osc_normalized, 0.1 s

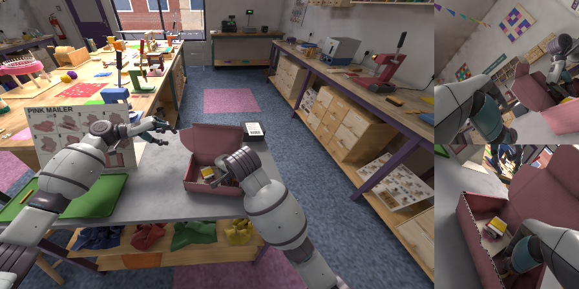R 619 -42 24, 6 -15 -99, 91 40 -1, 0, tips 20 48 154, 25 64 155, 9 54 93. L 769 215 141, 24 -71 -67, -22 63 -75, 34, tips 21 -16 153, 22 -87 155, 9 -54 92. Base. Head 0 42. Camera 198 0 603, 74 0 -67, 0 -100 0

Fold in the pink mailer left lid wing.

[0.000, 0.000, 0.000, 0.000, 0.000, 0.000, 0.99, 0.005, 0.006, -0.002, 0.000, 0.000, 0.000, 0.000, 0.000, 0.000, 0.000, 0.000, 0.000, 0.000, 0.000, 0.000, 0.54, 0.000, -0.010, 0.000, 0.001, 0.010, 0.000, 0.000, 0.000, 0.000, 0.000, 0.000, 0.000, 0.000, 0.000]
